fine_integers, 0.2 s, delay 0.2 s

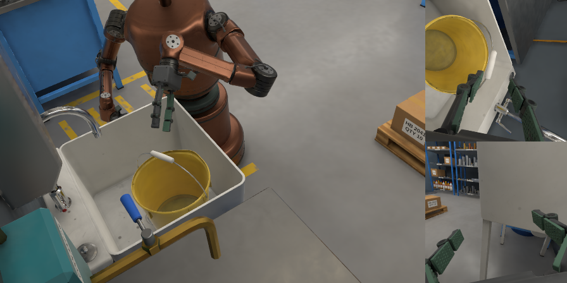R 449 -96 593, 46 89 -7, 84 -41 35, 138. L 768 187 1017, 80 0 -60, 59 -18 79, 58. Camera 1651 674 1918, -66 -24 -72, -23 97 -11
44947,-9587,59315,-14976,-13237,-17315,13800,76816,18748,101707,18363,15271,9290,5774

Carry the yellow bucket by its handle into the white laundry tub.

done
